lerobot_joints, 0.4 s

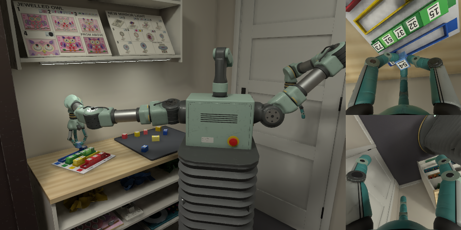R joints -8 133 10 121 -75 81 98, 347 -362 238, 0 0 -100, 0 100 0, 142, tips 0 -82 147, 71 41 147, -71 41 147. L joints 113 105 -99 60 -143 120 77, 151 798 76, 0 0 -100, -96 28 0, 25, tips 0 18 144, 19 -9 145, -20 -10 145. Torso joints 289. Base. Camera -1050 -6 584, 95 19 -25, 20 -98 -1
{"right_j1.pos": -8.3, "right_j2.pos": 133.0, "right_j3.pos": 9.8, "right_j4.pos": 121.4, "right_j5.pos": -75.4, "right_j6.pos": 80.9, "right_j7.pos": 97.9, "right_grip.pos": 100, "right_thumb_x.pos": 0.0, "right_thumb_y.pos": -81.8, "right_thumb_z.pos": 146.7, "right_index_x.pos": 70.7, "right_index_y.pos": 40.8, "right_index_z.pos": 146.7, "right_middle_x.pos": -70.7, "right_middle_y.pos": 40.8, "right_middle_z.pos": 146.7, "left_j1.pos": 112.6, "left_j2.pos": 105.4, "left_j3.pos": -99.5, "left_j4.pos": 59.7, "left_j5.pos": -142.6, "left_j6.pos": 120.4, "left_j7.pos": 76.8, "left_grip.pos": 17, "left_thumb_x.pos": 0.0, "left_thumb_y.pos": 17.7, "left_thumb_z.pos": 144.3, "left_index_x.pos": 19.2, "left_index_y.pos": -8.5, "left_index_z.pos": 145.2, "left_middle_x.pos": -19.9, "left_middle_y.pos": -9.8, "left_middle_z.pos": 145.3, "t1.pos": 289.3, "forward.pos": 0.0, "left.pos": 0.0, "turn_left.pos": 0.0}

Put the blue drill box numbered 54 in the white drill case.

{"right_j1.pos": -8.3, "right_j2.pos": 133.0, "right_j3.pos": 9.8, "right_j4.pos": 121.4, "right_j5.pos": -75.4, "right_j6.pos": 80.9, "right_j7.pos": 97.9, "right_grip.pos": 100, "right_thumb_x.pos": 0.0, "right_thumb_y.pos": -81.8, "right_thumb_z.pos": 146.7, "right_index_x.pos": 70.7, "right_index_y.pos": 40.8, "right_index_z.pos": 146.8, "right_middle_x.pos": -70.7, "right_middle_y.pos": 40.8, "right_middle_z.pos": 146.8, "left_j1.pos": 116.8, "left_j2.pos": 105.6, "left_j3.pos": -107.4, "left_j4.pos": 57.9, "left_j5.pos": -137.0, "left_j6.pos": 114.3, "left_j7.pos": 79.7, "left_grip.pos": 7, "left_thumb_x.pos": 0.0, "left_thumb_y.pos": 14.9, "left_thumb_z.pos": 143.2, "left_index_x.pos": 8.2, "left_index_y.pos": -6.5, "left_index_z.pos": 140.7, "left_middle_x.pos": -9.1, "left_middle_y.pos": -7.6, "left_middle_z.pos": 141.3, "t1.pos": 289.2, "forward.pos": 0.0, "left.pos": 0.0, "turn_left.pos": 0.0}
